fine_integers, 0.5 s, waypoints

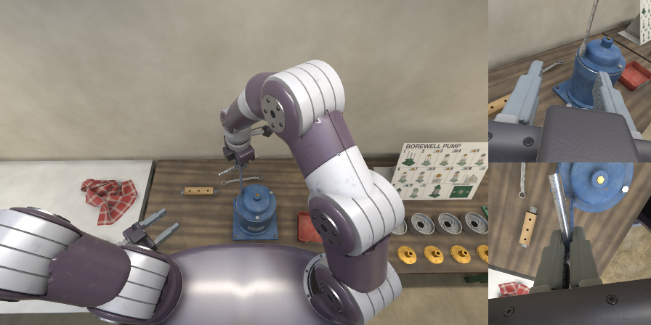R 424 5 420, 4 -4 -100, -86 -51 -1, 9. L 267 233 345, 70 -69 -17, -70 -71 -1, 56. Base. Camera 12 1 1062, 55 -1 -84, -1 -100 0
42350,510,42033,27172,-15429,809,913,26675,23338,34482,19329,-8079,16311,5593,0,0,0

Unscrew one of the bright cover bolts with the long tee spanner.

42563,182,41796,27778,-14703,224,0,26661,23372,34478,19328,-8077,16312,5593,4,-3,0
